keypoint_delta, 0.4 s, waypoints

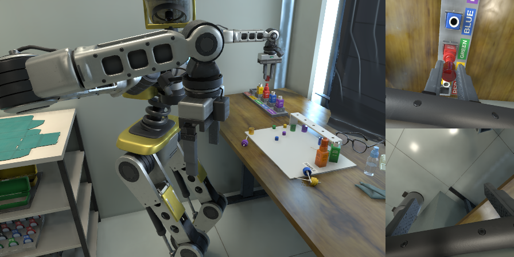R 12 282 471, 0 100 0, 38 0 92, 110. L 379 415 1440, 0 100 0, -99 0 -13, 22. Base. Camera 569, -2 44 90, 100 3 0

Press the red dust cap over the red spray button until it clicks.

R500500500 L500520499522499503478499497 B500500500
